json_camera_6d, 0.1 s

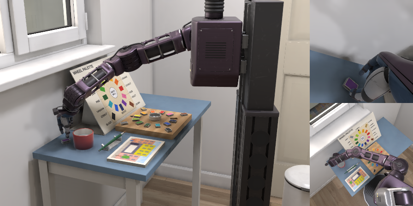R -356 119 1492, 2 95 31, -61 -24 75, 20, tips 13 17 105, 13 62 106, 5 36 63, -8 34 56, -18 32 50. Base. Camera 623, -1 -95 -31
{"arm": {"position": [-0.356, 0.119, 1.492], "rotation": [-0.791, 0.204, -0.576, -0.611, -0.238, 0.755], "gripper": 0.020, "thumb": [0.013, 0.017, 0.105], "index": [0.013, 0.062, 0.106], "middle": [0.005, 0.036, 0.063], "ring": [-0.008, 0.034, 0.056], "little": [-0.018, 0.032, 0.050]}, "base": [0.000, 0.000, 0.000]}

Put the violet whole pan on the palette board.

{"arm": {"position": [-0.356, 0.121, 1.492], "rotation": [-0.801, 0.196, -0.566, -0.599, -0.251, 0.760], "gripper": 0.020, "thumb": [0.013, 0.017, 0.105], "index": [0.013, 0.062, 0.106], "middle": [0.005, 0.036, 0.063], "ring": [-0.008, 0.034, 0.055], "little": [-0.018, 0.032, 0.050]}, "base": [0.000, 0.000, 0.000]}
